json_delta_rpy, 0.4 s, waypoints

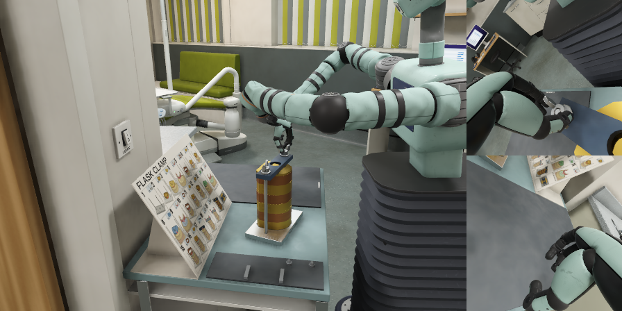R 439 -359 881, 0 0 -100, 77 64 0, 21, tips 13 16 91, 14 63 91, 6 36 63. L 457 23 1003, 0 -1 -100, 76 66 0, 22, tips 31 -24 103, 15 -62 105, 4 -55 104. Base. Camera 500 1138 1396, 10 -93 -35, -100 -9 -4

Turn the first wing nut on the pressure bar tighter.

{"right": {"position": {"x": 0.5, "y": -0.5, "z": -0.6}, "rotation": {"roll": 0.0, "pitch": 0.1, "yaw": 0.0}, "grip": 0.27, "thumb": {"thumb_x": 0.1, "thumb_y": -0.6, "thumb_z": -0.9}, "index": {"index_x": -0.1, "index_y": -0.1, "index_z": 0.1}, "middle": {"middle_x": 0.0, "middle_y": 0.0, "middle_z": 0.1}}, "left": {"position": {"x": 0.3, "y": -2.8, "z": -0.5}, "rotation": {"roll": 0.2, "pitch": 0.2, "yaw": -7.5}, "grip": 0.09, "thumb": {"thumb_x": -18.2, "thumb_y": -1.7, "thumb_z": 0.3}, "index": {"index_x": 2.0, "index_y": 6.3, "index_z": -1.0}, "middle": {"middle_x": 0.0, "middle_y": -1.2, "middle_z": 0.0}}, "base": {"forward": -0.2, "left": 0.1, "turn_left": 0.0}}
